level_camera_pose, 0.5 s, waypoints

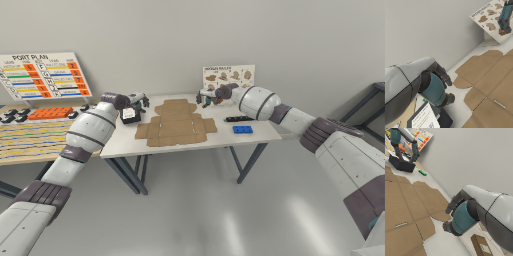R 67 527 771, -22 94 27, -65 -35 67, 25, tips 22 36 153, 30 81 154, 6 81 154. L -323 523 715, 9 94 33, -21 34 -91, 24, tips 21 -35 153, 30 -80 154, 6 -80 155. Base. Head -7 45. Camera 1482, 0 71 71, 100 0 0
R517632443478594527435465567025t500500500i500500500m500500500 L419631429509594533479534409024t500500500i500500500m500500500 B500500500 E500500

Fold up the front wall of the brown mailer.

R522632440476594524431466564025m500499500
